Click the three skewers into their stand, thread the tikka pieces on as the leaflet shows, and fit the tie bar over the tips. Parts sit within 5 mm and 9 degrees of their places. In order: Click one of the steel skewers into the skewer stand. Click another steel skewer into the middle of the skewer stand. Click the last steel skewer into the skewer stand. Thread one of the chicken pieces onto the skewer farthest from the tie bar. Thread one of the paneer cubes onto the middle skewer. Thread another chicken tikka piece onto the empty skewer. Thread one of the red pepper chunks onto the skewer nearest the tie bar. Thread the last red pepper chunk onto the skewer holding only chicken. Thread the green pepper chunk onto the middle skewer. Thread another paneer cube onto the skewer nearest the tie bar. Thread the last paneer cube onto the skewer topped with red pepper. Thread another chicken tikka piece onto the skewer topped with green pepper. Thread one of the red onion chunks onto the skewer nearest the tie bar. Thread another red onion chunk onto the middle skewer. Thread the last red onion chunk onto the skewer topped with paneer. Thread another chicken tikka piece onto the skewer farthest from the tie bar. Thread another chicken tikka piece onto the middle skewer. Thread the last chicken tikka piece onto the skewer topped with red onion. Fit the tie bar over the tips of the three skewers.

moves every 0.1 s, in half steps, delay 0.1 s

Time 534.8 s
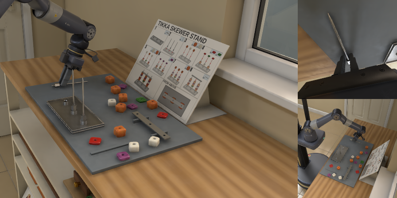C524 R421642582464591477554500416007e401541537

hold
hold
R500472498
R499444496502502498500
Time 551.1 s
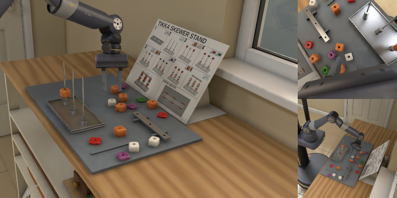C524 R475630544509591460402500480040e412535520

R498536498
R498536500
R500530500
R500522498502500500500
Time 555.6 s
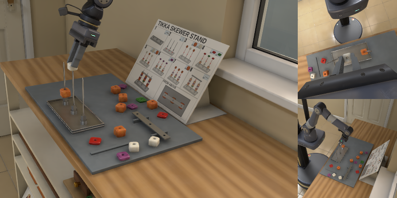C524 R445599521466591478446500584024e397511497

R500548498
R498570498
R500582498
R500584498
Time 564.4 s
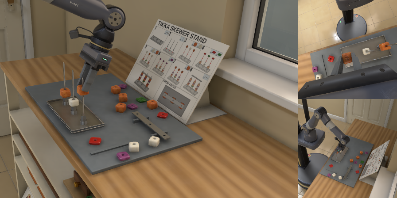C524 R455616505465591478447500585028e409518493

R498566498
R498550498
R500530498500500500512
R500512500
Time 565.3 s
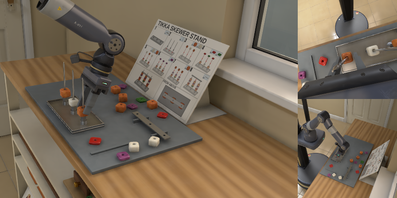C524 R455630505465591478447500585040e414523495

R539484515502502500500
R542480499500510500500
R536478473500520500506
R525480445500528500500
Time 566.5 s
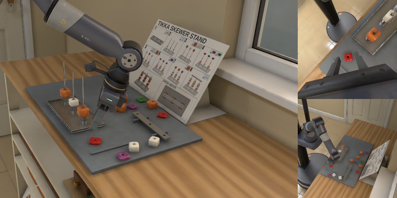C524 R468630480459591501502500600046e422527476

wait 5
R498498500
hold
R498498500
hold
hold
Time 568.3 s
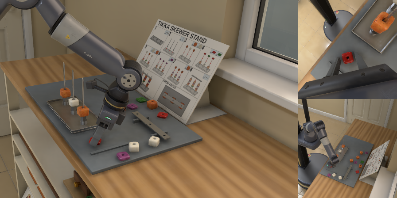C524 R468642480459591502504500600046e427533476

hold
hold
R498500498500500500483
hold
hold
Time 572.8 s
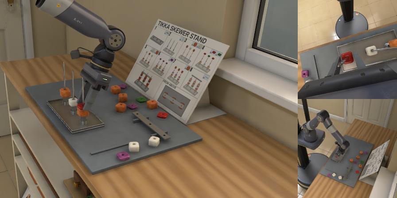C524 R456627505465591478447500585043e412521494

hold
hold
R519492513
R541486525500496500500
R550484530500488500500
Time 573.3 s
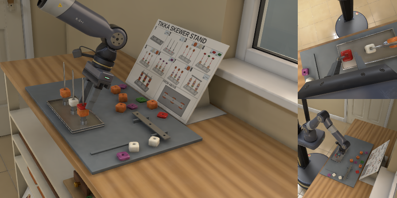C524 R460625507466591478446500584043e414523496

R549488526500480500503
R542492521502472500500
R537496516502466498500
R535496514500464498500
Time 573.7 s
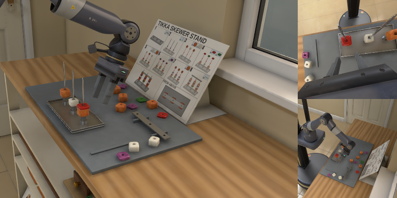C524 R470623513471591472430500572046e418528500

R535496514500464500500
R535498514500464500500
R535498512500462500500
R533498515500462500500
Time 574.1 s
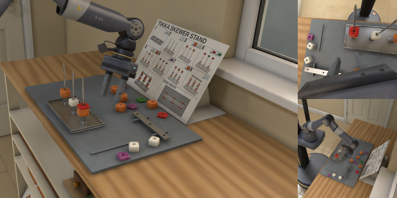C524 R477623516479591465413500550046e420533504

R535496514500462498500
R535496514500464498500
R533496515502464500500
R533498515502462500500
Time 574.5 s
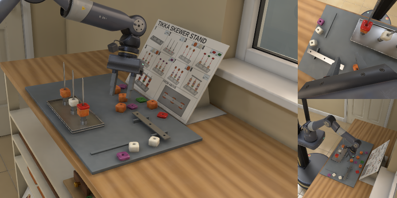C524 R485622520490591461403499524046e421536507

R535498514500464498500
R535496514500464498500
R535496514500462500500
R535496514500462500500
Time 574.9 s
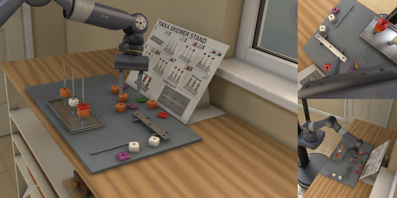C524 R493622523502591459400500496046e422538509

R535498514500464500500
R535496516502464498500
R533498515502464498500
R535498514500462500500
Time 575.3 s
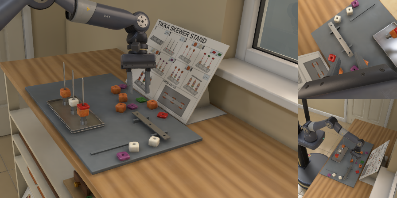C524 R501622527513591461405500469046e423540510

R535498514500462500500
R533500513500464500500
R532500509502464498500
R532504507502462498500
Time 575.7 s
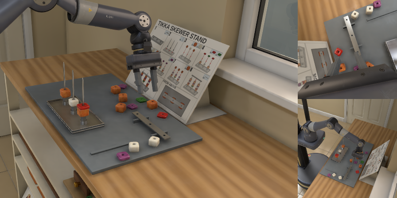C524 R507622530521591465416499446046e424542511

R527506505500462500500
R525510502500464500500
R524512500502464500500
R524514496502464500500
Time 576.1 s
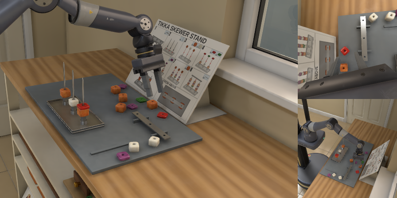C524 R514624531531591474437500423046e425542509

R521516494500464498500
R519520491500464498500
R519520491500464500500
R514516489502470500500
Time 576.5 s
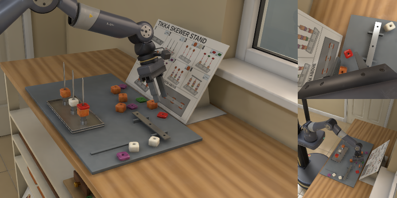C524 R519628529537591482457500410046e426542507

R509512492502478500500
R503504495
hold
R500498498500500500500
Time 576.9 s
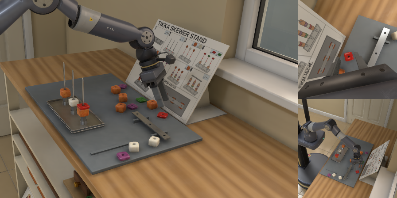C524 R521630528538591488469500405046e427542505

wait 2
R498516500
R498532500
R498540500
R498538500
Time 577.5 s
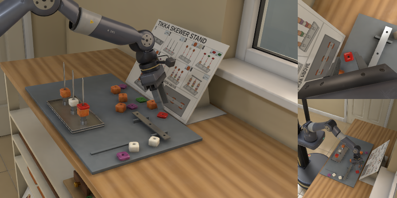C524 R521635528538592487469500405046e428545505

R498532500
R498524498
R500512498
hold
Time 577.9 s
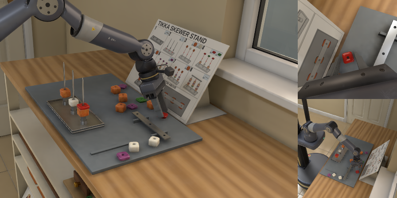C524 R521642529538591487469500405046e430547506

hold
R498500498500500500483
hold
hold
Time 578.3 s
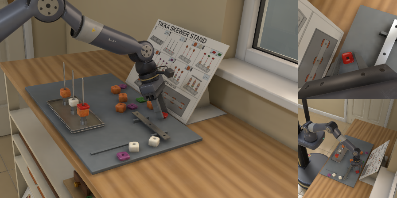C524 R521642529538591487469500405042e430547506

hold
R498494498
R498472498
R492446501500502500500
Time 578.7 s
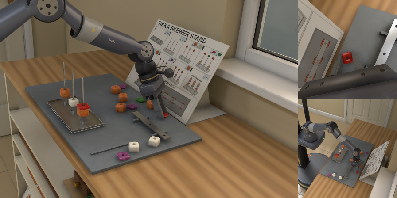C524 R521641528538592487469500405031e429546506

R470428505500506498500
R447422509500512500500
R423432514500516500500
R407446514500520500500
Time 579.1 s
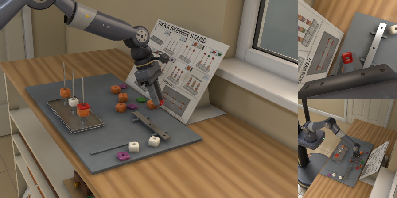C524 R513626530538591485463500407031e420533506

R401454515500522500500
R402454517500522502500
R402454517498522502500
R401454515498522500500
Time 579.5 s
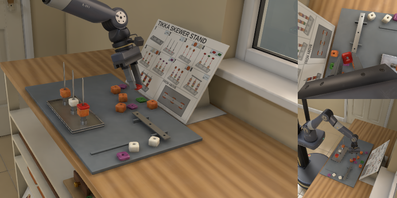C524 R492616534535591480449501414031e406520506

R400454518500522500500
R400454518500522502500
R399454516500522502500
R399458516500522502500
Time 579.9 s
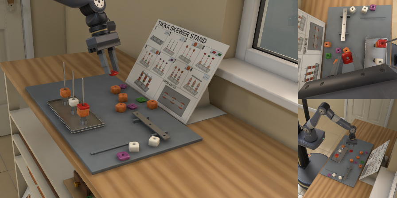C524 R470606538532591474436500423031e392511505

R396462518500524502500
R396466518498524500500
R396474518498524500500
R398484518500524502500
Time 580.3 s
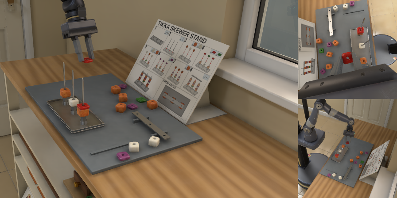C524 R448598541527591469424501435031e380506503

R411492516500520502500
R435500509500514502500
R464502504500508502500
R488500502
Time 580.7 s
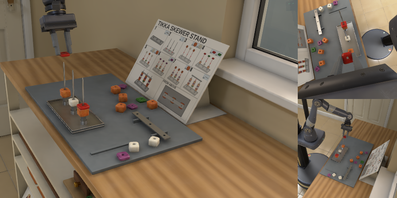C524 R431597544523591466416500446031e375505502

hold
hold
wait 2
R502500498
hold
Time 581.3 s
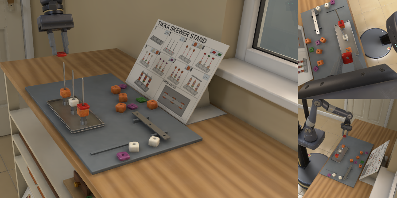C524 R431597545522591466416500446031e375505502

hold
hold
R511502480
R518504464
R516508467
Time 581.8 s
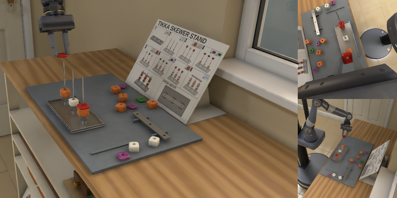C524 R433598541522591466416500446031e375504501

R510512478
R506514489
R501518494
R500526498
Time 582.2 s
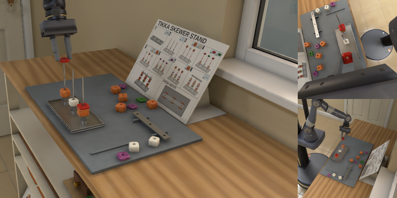C524 R434601538522591466416500446031e376504501

R500538500
R500558498
R498576498
R500580498
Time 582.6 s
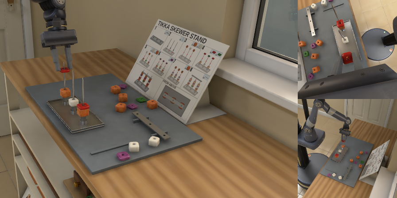C524 R434614538522591466416500446031e380507506

R500572498
R500554498
R498534498500500500512
R500514498
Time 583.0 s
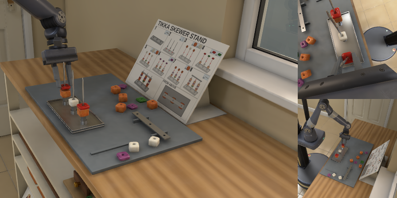C524 R434626538522591465416500446031e385511512

hold
hold
hold
hold
R490484514
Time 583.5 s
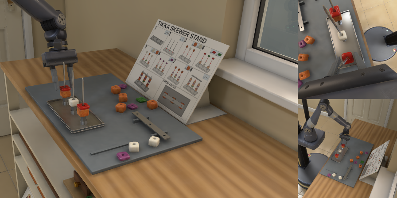C524 R434626538522591465416500446043e385512512

R485468529
R491460540
R509464541500500500503
R543478535
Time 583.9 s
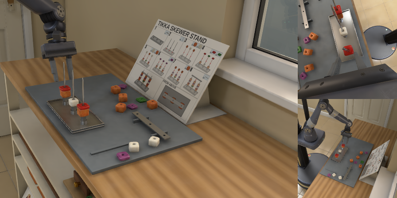C524 R433620545522591466416500446043e383511512

R572494526
R590506517
R596510514502498500500
R600514513
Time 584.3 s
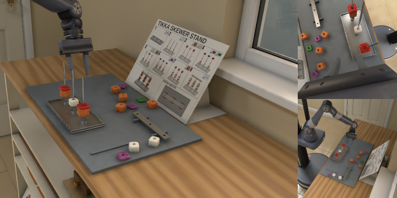C524 R451619551522591466416500446046e393518518

R599514511
R599516511
R599518509
R601520509500498498500
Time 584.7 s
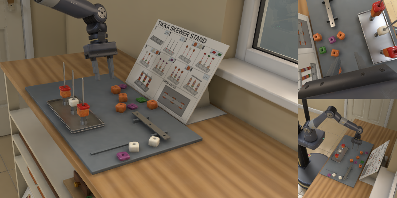C524 R473623554522591466416500446046e406530522

R599520509
R595522508
R592524506
R574520503
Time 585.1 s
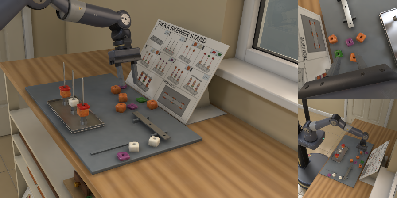C524 R494628557522591466416499445046e419548525

R555514501
R529506501
hold
R500498498
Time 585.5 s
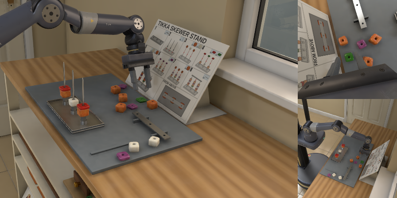C524 R502631557522591466416500445046e423557526

R498500498500498500500
hold
hold
hold
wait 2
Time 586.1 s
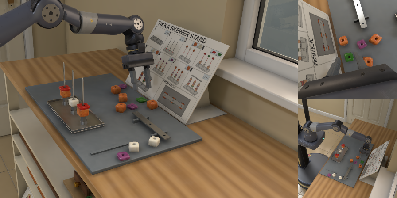C524 R501631557523591466417500444046e423557526

R497496496
hold
hold
hold
R500516500
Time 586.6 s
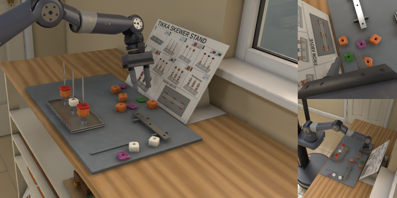C524 R501630557523591466417500444046e423556526

R498532500
R498538500
R498538500
R498532498
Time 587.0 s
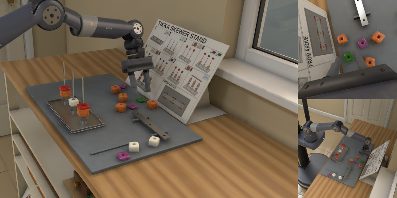C524 R501637557522591466417500444046e424560527

R500522498502498500500
R500512498
R500504498
hold
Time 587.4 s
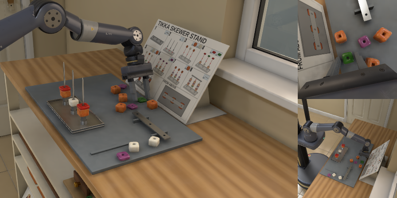C524 R501642557523591467417500444046e424561527

R498498498500500500483
hold
hold
R500498498
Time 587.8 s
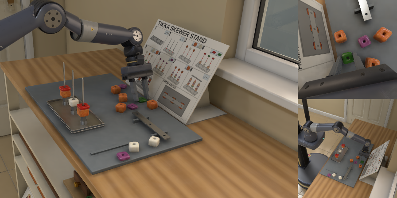C524 R501642557523591466417500444031e424561527

R500494498
R500474498
R495448497500504500500
R484430489500512500500
